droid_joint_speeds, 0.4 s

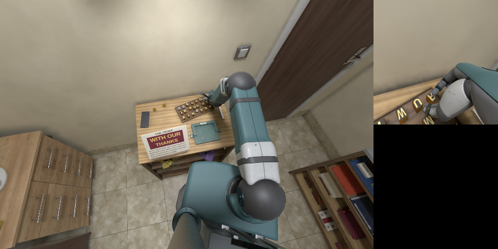R joints -17 76 82 -21 47, 679 222 53, 11 49 -86, 94 -33 -7, 12, tips 15 27 125, 15 66 125, 7 43 74. Torso joints 879. Base. Head 14 63. Camera 1 188 950, 44 11 -89, 24 -97 0

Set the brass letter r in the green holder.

[0.02, 0.13, -0.20, 0.07, 0.00, 0.87, 0.000, 0.000, 0.000, 0.000, 0.000, 0.000, 0.000, 0.000, 0.000, 0.000, 0.000, 0.000, 0.000, 0.00, 0.00]
